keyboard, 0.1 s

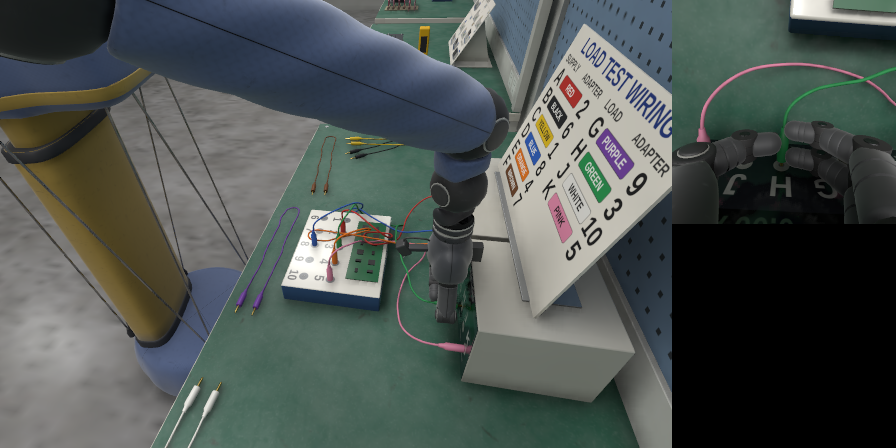R 169 566 427, 5 100 -1, 20 0 98, 3, tips 0 -14 159, 15 10 161, -15 13 160. Base. Camera 1416, -3 65 76, 100 5 0

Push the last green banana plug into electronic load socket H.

> d2 s1 x3
